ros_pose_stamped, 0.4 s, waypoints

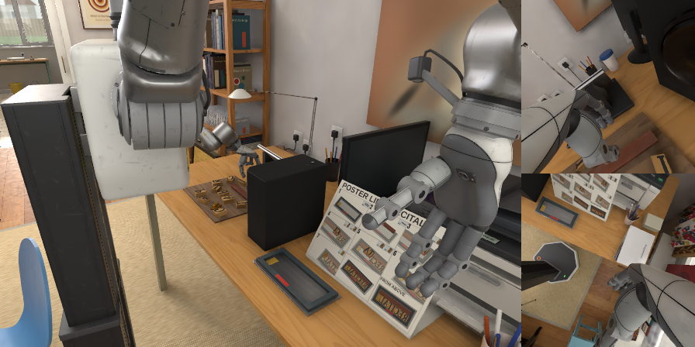R 278 -502 527, -79 1 -61, 61 0 -79, 104, tips 9 -10 133, 25 112 135, 7 113 135, -11 113 131. L 493 575 144, 0 -1 -100, -99 -14 0, 38, tips 14 -23 134, 25 -77 135, 7 -78 135, -11 -44 71. Base. Camera 30 -735 750, 34 85 -40, 93 -37 0
right_pose: {position: {x: 0.2783, y: -0.5017, z: 0.5275}, orientation: {x: -0.637, y: -0.633, z: 0.309, w: 0.312}}
right_gripper: {position: 0.1037}
right_thumb: {thumb_x: 0.0088, thumb_y: -0.0100, thumb_z: 0.1331}
right_index: {index_x: 0.0249, index_y: 0.1123, index_z: 0.1349}
right_middle: {middle_x: 0.0065, middle_y: 0.1127, middle_z: 0.1353}
right_ring: {ring_x: -0.0114, ring_y: 0.1132, ring_z: 0.1313}
left_pose: {position: {x: 0.4935, y: 0.5755, z: 0.1436}, orientation: {x: 0.755, y: -0.656, z: 0.001, w: 0.003}}
left_gripper: {position: 0.0381}
left_thumb: {thumb_x: 0.0141, thumb_y: -0.0235, thumb_z: 0.1338}
left_index: {index_x: 0.0254, index_y: -0.0775, index_z: 0.1354}
left_middle: {middle_x: 0.0066, middle_y: -0.0781, middle_z: 0.1350}
left_ring: {ring_x: -0.0107, ring_y: -0.0435, ring_z: 0.0712}
base: {forward: 0.0000, left: 0.0000, turn_left: 0.000}

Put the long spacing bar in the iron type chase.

right_pose: {position: {x: 0.2783, y: -0.5017, z: 0.5274}, orientation: {x: -0.637, y: -0.633, z: 0.309, w: 0.313}}
right_thumb: {thumb_x: 0.0088, thumb_y: -0.0099, thumb_z: 0.1331}
right_index: {index_x: 0.0249, index_y: 0.1122, index_z: 0.1349}
right_middle: {middle_x: 0.0065, middle_y: 0.1127, middle_z: 0.1354}
right_ring: {ring_x: -0.0114, ring_y: 0.1130, ring_z: 0.1314}
left_pose: {position: {x: 0.4922, y: 0.6223, z: 0.0763}, orientation: {x: 0.758, y: -0.653, z: 0.002, w: 0.000}}
left_gripper: {position: 0.0383}
left_thumb: {thumb_x: 0.0144, thumb_y: -0.0232, thumb_z: 0.1337}
left_index: {index_x: 0.0254, index_y: -0.0777, index_z: 0.1351}
left_middle: {middle_x: 0.0066, middle_y: -0.0781, middle_z: 0.1348}
left_ring: {ring_x: -0.0106, ring_y: -0.0435, ring_z: 0.0711}
base: {forward: 0.0001, left: 0.0000, turn_left: 0.000}
